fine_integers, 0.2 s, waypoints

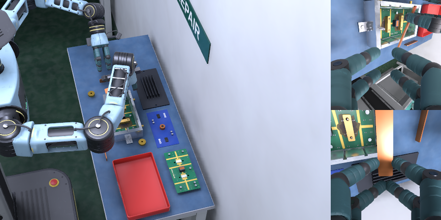R 509 63 920, 14 37 -92, -4 93 37, 14, tips 18 -16 130, 19 15 131, -19 6 128, -19 -6 128. L 432 156 935, 0 -71 -71, 1 -71 71, 14, tips 19 15 131, 19 -15 131, -19 -15 131, -19 15 131. Base. Camera 253 -1244 2349, 19 61 -77, 96 -26 3
50934,6294,91981,-148,29430,5657,1431,1829,-1572,13042,1857,1479,13098,-1857,588,12780,-1857,-551,12803,43190,15554,93535,23583,91,24,1427,1854,1537,13071,1857,-1510,13077,-1857,-1515,13079,-1857,1499,13071,0,0,0

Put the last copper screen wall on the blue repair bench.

50677,7565,91349,-680,30232,10098,0,1834,-315,12564,1857,-457,12239,-1857,-449,12279,-1857,432,12286,43239,13107,93470,23568,93,32,1420,1854,1618,13068,1857,-1501,13081,-1857,-1552,13038,-1857,1550,13073,1,2,-2
